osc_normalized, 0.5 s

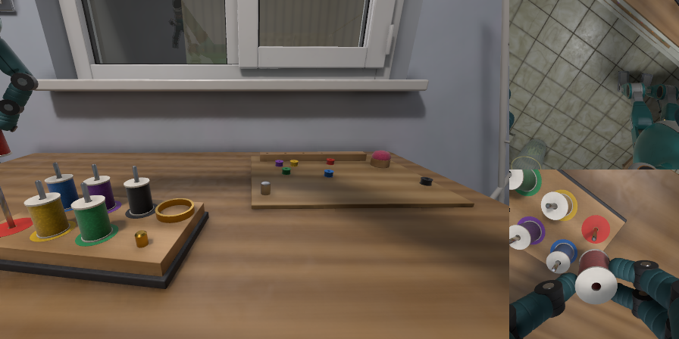R 569 64 163, 0 0 -100, 5 100 0, 23, tips 0 -21 145, 12 20 146, -12 19 146. L 369 380 480, 0 0 -100, 0 -100 0, 126, tips 0 75 145, 12 -74 147, -12 -74 147. Base. Head -34 20. Camera 174 -52 197, 78 -53 -34, -56 -83 0

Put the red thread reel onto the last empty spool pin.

[-0.001, 0.042, -0.024, 0.000, 0.000, 0.000, 0.87, 0.000, 0.000, 0.000, 0.000, 0.000, 0.000, 0.000, 0.000, 0.000, 0.000, 0.000, 0.000, 0.000, 0.000, 0.000, -1.00, 0.000, 0.000, 0.000, 0.000, 0.000, 0.000, 0.000, 0.000, 0.000, 0.000, 0.000, 0.000, 0.000, 0.000]
